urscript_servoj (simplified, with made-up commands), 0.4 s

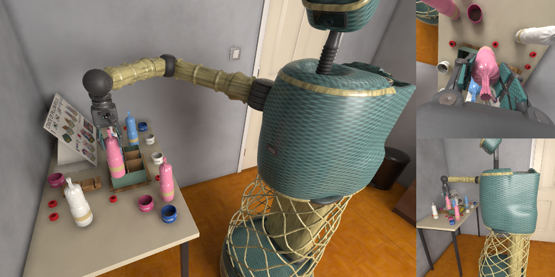R joints 99 61 89 107 97 95 -39, 707 -339 267, 0 1 -100, 100 -9 0, 49. Torso joints 617. Base. Camera 743 432 737, -44 -72 -54, -87 49 5
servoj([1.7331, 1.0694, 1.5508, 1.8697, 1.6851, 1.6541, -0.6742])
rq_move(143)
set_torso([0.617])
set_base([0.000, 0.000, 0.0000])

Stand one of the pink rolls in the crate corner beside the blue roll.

servoj([1.7455, 1.1398, 1.5521, 1.8633, 1.6794, 1.6777, -0.7498])
rq_move(163)
set_torso([0.618])
set_base([0.000, 0.000, -0.0001])
